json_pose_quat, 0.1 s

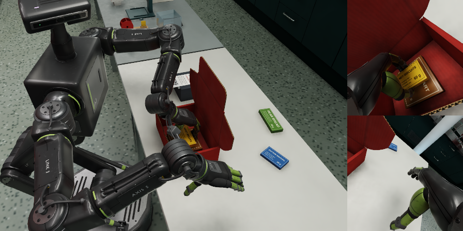R 499 -351 165, 0 0 -100, 94 35 0, 96, tips 15 -24 116, 21 118 117, 4 118 118, -13 119 114, -29 115 95. L 423 -53 46, -3 10 -99, -94 -35 0, 50, tips 14 -13 125, 24 -78 125, 6 -78 125, -10 -43 56, -22 -42 51. Base. Camera 412 -792 866, -3 72 -70, 100 5 1
{"right": {"position": [0.499, -0.351, 0.165], "rotation": [0.003, -0.571, -0.821, 0.000], "gripper": 0.096, "thumb": [0.015, -0.024, 0.116], "index": [0.021, 0.118, 0.117], "middle": [0.004, 0.118, 0.118], "ring": [-0.013, 0.119, 0.114], "little": [-0.029, 0.115, 0.095]}, "left": {"position": [0.423, -0.053, 0.046], "rotation": [0.030, -0.821, 0.569, 0.042], "gripper": 0.050, "thumb": [0.014, -0.013, 0.125], "index": [0.024, -0.078, 0.125], "middle": [0.006, -0.078, 0.125], "ring": [-0.010, -0.043, 0.056], "little": [-0.022, -0.042, 0.051]}, "base": [0.000, 0.000, 0.000]}

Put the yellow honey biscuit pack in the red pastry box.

{"right": {"rotation": [0.004, -0.571, -0.821, -0.001], "middle": [0.004, 0.119, 0.118], "ring": [-0.013, 0.118, 0.115]}, "left": {"position": [0.423, -0.053, 0.041], "rotation": [0.032, -0.821, 0.568, 0.041], "gripper": 0.035, "thumb": [0.016, -0.036, 0.121], "index": [0.023, -0.068, 0.124], "middle": [0.006, -0.065, 0.122], "ring": [-0.010, -0.043, 0.055]}}
